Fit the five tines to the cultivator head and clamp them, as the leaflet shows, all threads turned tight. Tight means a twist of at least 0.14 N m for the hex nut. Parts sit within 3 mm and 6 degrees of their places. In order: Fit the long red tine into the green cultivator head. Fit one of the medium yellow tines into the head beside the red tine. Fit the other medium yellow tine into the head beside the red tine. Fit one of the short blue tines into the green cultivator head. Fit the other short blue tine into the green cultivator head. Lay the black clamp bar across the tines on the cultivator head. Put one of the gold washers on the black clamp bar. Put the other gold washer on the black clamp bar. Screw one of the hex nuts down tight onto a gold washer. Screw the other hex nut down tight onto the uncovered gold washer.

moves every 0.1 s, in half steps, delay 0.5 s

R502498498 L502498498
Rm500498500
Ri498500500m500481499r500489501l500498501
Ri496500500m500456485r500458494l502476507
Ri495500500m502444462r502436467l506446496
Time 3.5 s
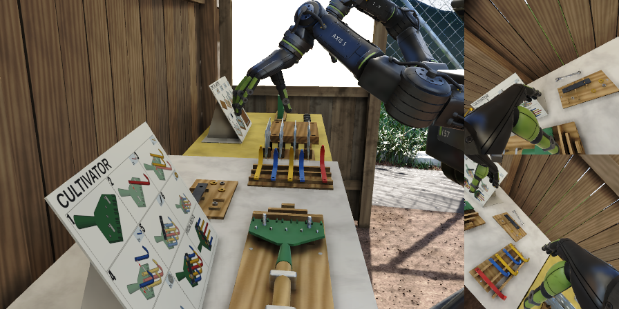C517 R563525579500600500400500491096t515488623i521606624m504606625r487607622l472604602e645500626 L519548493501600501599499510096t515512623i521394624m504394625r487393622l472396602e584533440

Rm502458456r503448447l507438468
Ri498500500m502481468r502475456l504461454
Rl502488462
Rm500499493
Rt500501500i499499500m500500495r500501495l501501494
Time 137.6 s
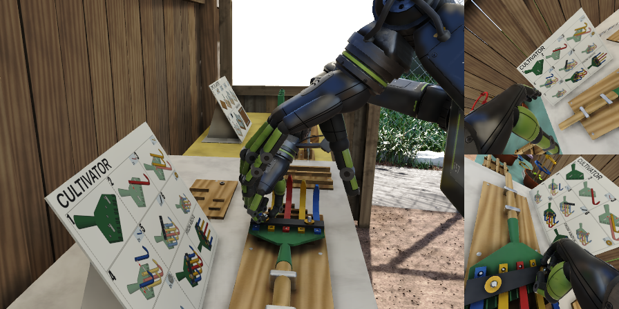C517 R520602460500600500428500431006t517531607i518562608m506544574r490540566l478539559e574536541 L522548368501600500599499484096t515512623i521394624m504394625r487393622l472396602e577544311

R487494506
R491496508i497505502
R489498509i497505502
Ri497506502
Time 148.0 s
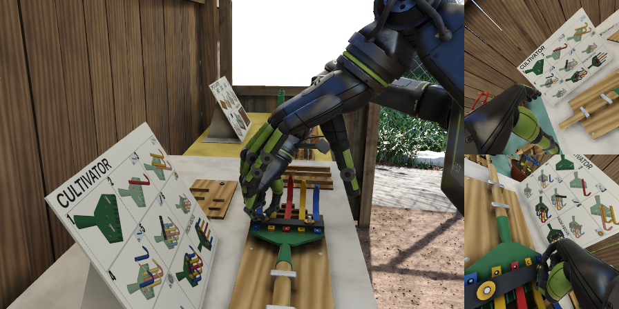C517 R517602462500600500418500443002t516534606i520559608m507544565r490541557l478541552e575535541 L522548368501600500599499484096t515512623i521394624m504394625r487393622l472396602e577543311

R503500497500502500500
hold
hold
R503498500500500500500t507517490
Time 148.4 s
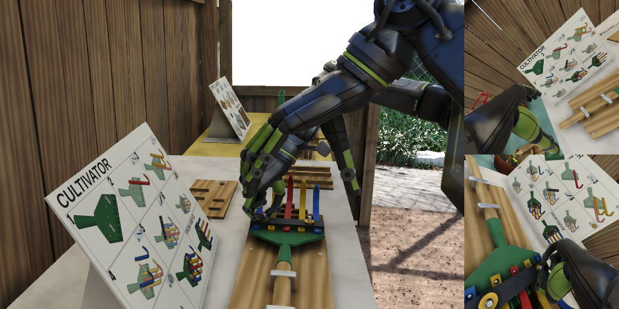C517 R517602462500600500409500458002t515534606i519558608m507545563r490542557l478541551e574535539 L522548368501600500599499484096t515512623i521394624m504394625r487393622l472396602e577543311

hold
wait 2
Rt506515492i502487492
Rt502506497i500494497
Rt500499500i500501500
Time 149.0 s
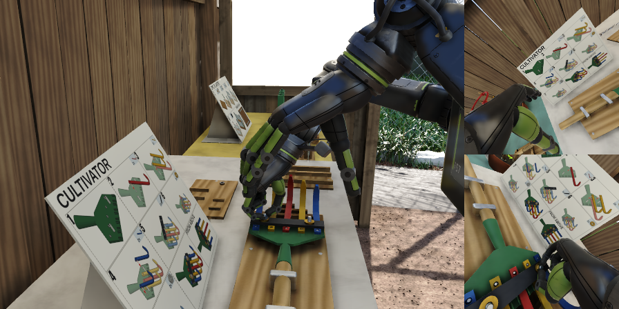C517 R517602463499600500408499460002t516534606i519558608m507545563r490543556l478541551e574535539 L522548368501600500599499485096t515512623i521394624m504394625r487393622l472396602e577543311

R503498497t500497501i501503500
Rt500496500i500504500
Ri500503500
Ri500503500m500500501r500500501
Rt501500500i500502500m500499505r500498503l501498503
Ri499501500m500498507r500498506l501498505
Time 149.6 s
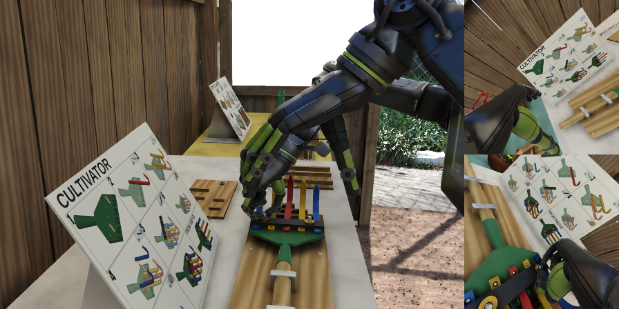C517 R517602463499600500408499460003t516534606i519558608m507545563r490543556l478541551e573535539 L522548368501600500599499484096t515512623i521394624m504394625r487393622l472396602e577543311

Rm500499507r500499504l500499504
Rt501501500m499500506l500499502
R504500499500488500500r500500502l500500502
R505500496500470500500
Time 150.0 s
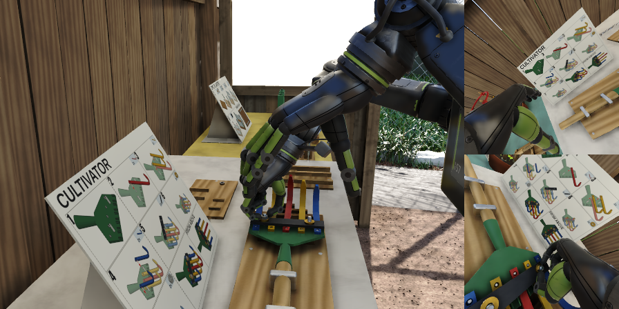C517 R517602462500600500409500460008t516530606i519562608m507545564r490542557l478541551e573535539 L522548368501600500599499485096t515512623i521394624m504394625r487393622l472396602e577543311

R506500498500454500500m500500501
R503498500500440500500m500500501r500500502l500500502
R501498502498434501500
R498496501498434501500r500500502e498544507
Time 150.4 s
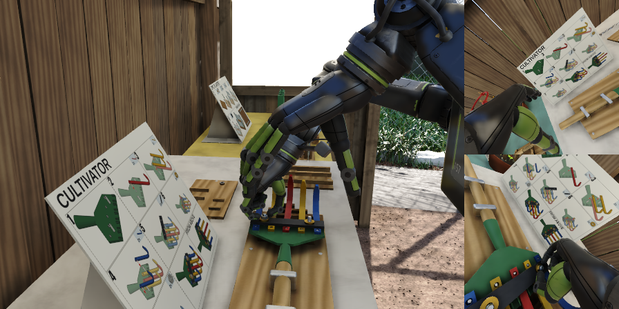C517 R517602462500600500409500458007t517531607i518563608m506543572r490541561l478539556e574535539 L522548368501600500599499485096t515512623i521394624m504394625r487393622l472396602e577543311

R501498502498444501500r500500502l501500501
R504498502498468501500
hold
hold
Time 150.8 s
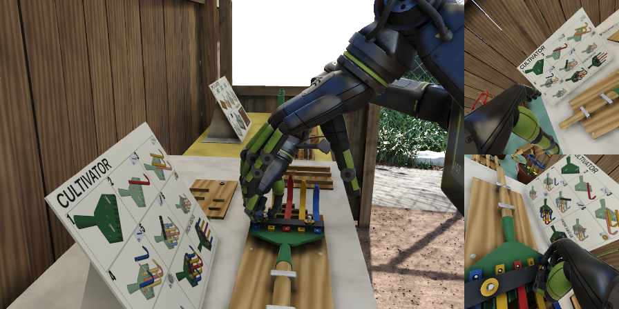C517 R517603461500600500430500428007t517531607i518563608m506543574r490541564l478539558e575538541 L522548368501600500599499484096t515512623i521394624m504394625r487393622l472396602e577543311

hold
R500498503t500505500i500495500
hold
hold
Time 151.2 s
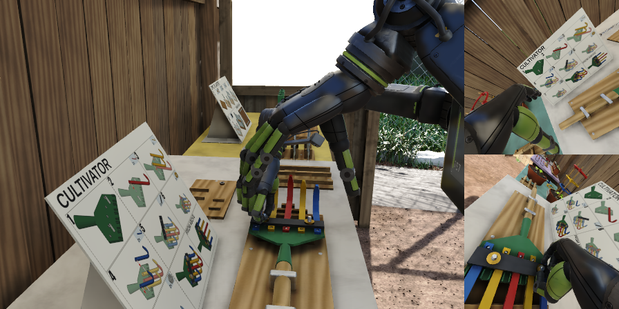C517 R517603461500600500456499410007t517531607i518563608m506543574r490541566l479539559e574544542 L522548368501600500599499484096t515512623i521394624m504394625r487393622l472396602e578543311

R501498502t500498500i500495500
R501498502t501500498i501497498
R501498502500504500500t501507495i502492495m500501498r500500498l500500498
R503500503502516499500t502514492i503487491m500500497r500500497
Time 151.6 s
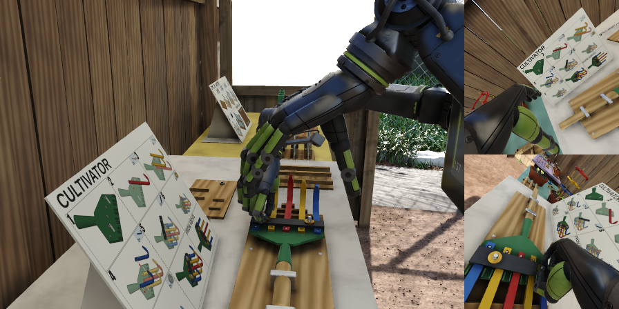C517 R517603462500600500456499410006t517532607i518562608m506543574r490541566l479539559e574544542 L522548368501600500599499485096t515512623i521394624m504394625r487393622l472396602e578543311

R503498503500530500500t502516492i503486491m500500497l500500497
R504498502500536500500t502516492i503484491m500500497r500500497
R503498503500538500500m500500497r499500497l501501498
R501498502500538500500t504516491i503484490m500500497l501501498
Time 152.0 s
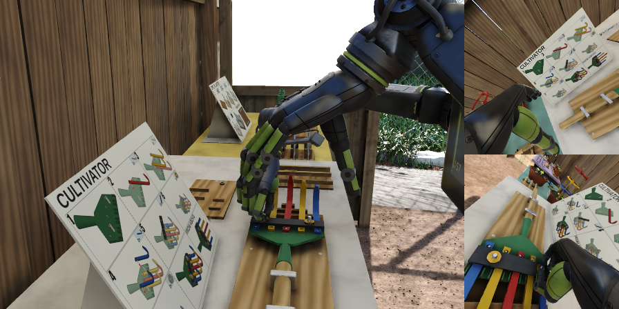C517 R517603462500600500456499410002t518533606i518558608m506543574r490541566l479539559e574544542 L522548368501600500599499485096t515512623i521394624m504394625r487393622l472396602e578543311

R501500504500536500500m500500497r500500497l501501498
R501500504500522500500
R501500502i502484489m500500497r500501497l500500498
hold
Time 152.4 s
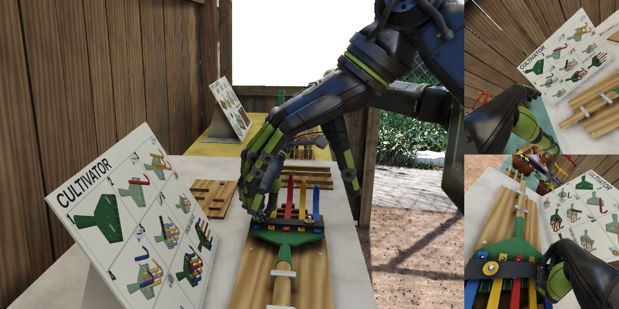C517 R517602461500600500435500424002t515534606i518558608m506543569r490541562l479539556e575540542 L522548368501600500599499485096t515512623i521394624m504394625r487393622l472396602e578543311

Rt506517490m500500497r500501498l500500498
R501500504500504500500
R499500506500514500500t507517491m500501499r500501498l500501499
R499500506500522500500
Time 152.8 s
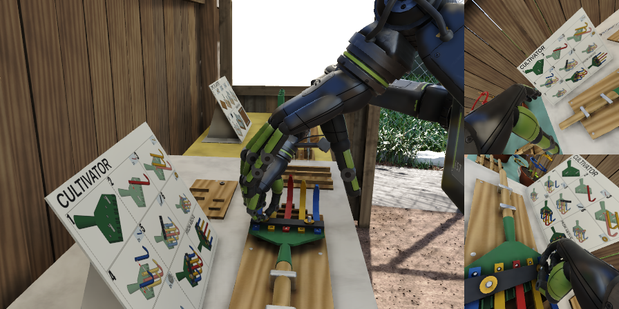C517 R517602462499600500424500435002t514534606i520558608m506543566r490541559l479540554e575538542 L522548368501600500599499485096t515512623i521394624m504394625r487393622l472396602e577543311

R499500506500518500500e498492494
hold
hold
hold
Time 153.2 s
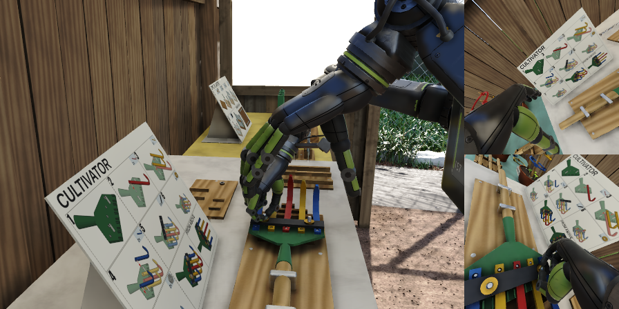C517 R517602461499600500422500437002t514534606i519558608m506544563r490542557l479540552e575538541 L522548368501600500599499485096t515512623i521394624m504394625r487393622l472396602e577543311

Rt508517490m500501499r499501500
hold
Rt506513493i502487492
Rt502505498i501495498m500499500r501500500
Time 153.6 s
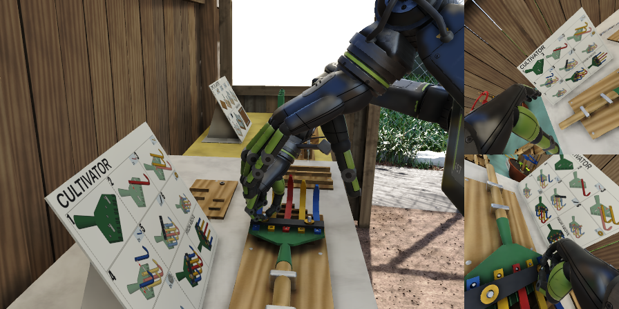C517 R517602461499600500417499444002t514534606i519558608m506544563r490542556l478541551e574537541 L522548367501600500599499485096t515512623i521394624m504394625r487393622l472396602e577544311

R499498506t499499500i500501500m500499501r501499500
Rt497496501i498503500
R501494504t498494502i499506500
R501478502t500492501i498509499m500499505r500498503l500499501
R503460503t503497499i498506499m500499507r500499506l500498506
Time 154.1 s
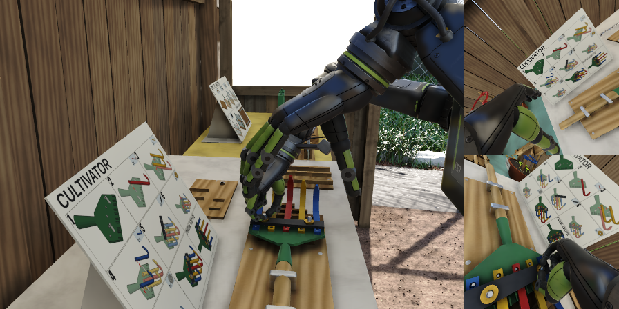C517 R517602462499600500417500444003t516534606i521558608m506545562r490543556l478541551e574537541 L522548368501600500599499484096t515512623i521394624m504394625r487393622l472396602e577543311

R499442514m500499507r499499506
R494432531m500500506r499500503l500499503
R486438558t501501500i500499500r500500502l500500502
R477456582500502500500m500501503r500500502e538490533
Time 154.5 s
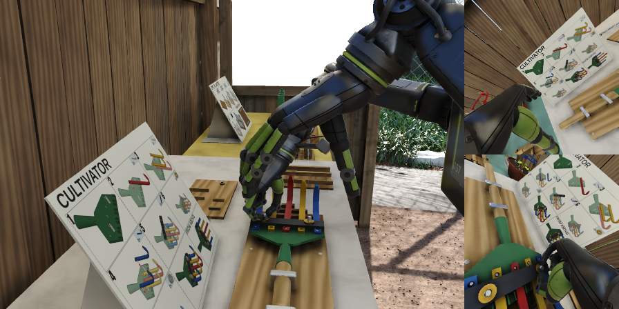C517 R517602462500600500417500445009t513529608i519562609m506544563r491542556l478541551e575537541 L522548368501600500599499484096t515512623i521394624m504394625r487393622l472396602e577544311

R473476595500504500500t501500500l501500502e539500535
R471490600500504500500r500500502l501500502
R473498598499506498500r500500502
R473498598500506500500
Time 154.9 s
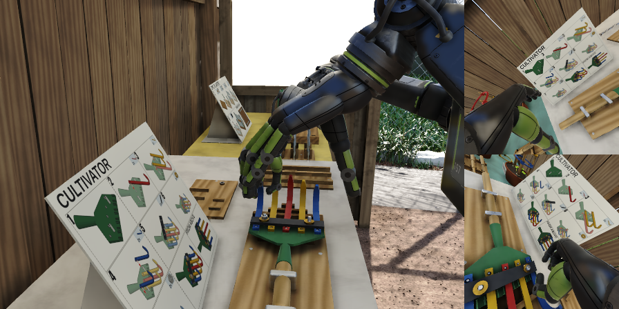C517 R515588469499600500417499445013t516527606i517567608m506543573r490540562l478539557e580532545 L522548368501600500599499484096t515512623i521394624m504394625r487393622l472396602e577543311

R473498598500506500500
R471498600500506500500e516510513
R471500600501506502500
R471504600501506502500
